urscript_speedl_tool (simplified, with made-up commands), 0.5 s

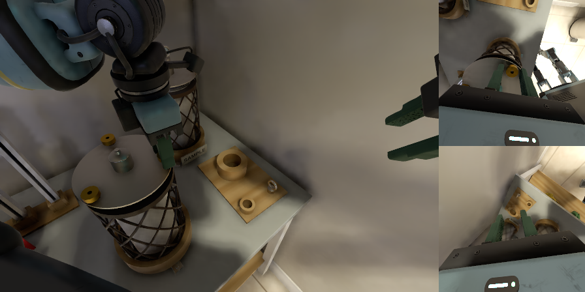R 226 176 199, 0 87 50, -15 49 -86, 36. L -97 265 256, 1 100 0, 53 0 -85, 34. Base. Head 18 44. Camera 1353, 0 70 72, 100 0 0

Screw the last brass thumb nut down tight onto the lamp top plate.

right: speedl(in_tool([0.000, 0.000, 0.000, 0.00, 0.00, 0.00]), a=5)
right: rq_move(172)
left: speedl(in_tool([0.001, 0.001, 0.001, 0.00, 0.00, -2.08]), a=5)
left: rq_move(175)
set_base([0.000, 0.000, 0.000])
set_head([0.00, 0.00])
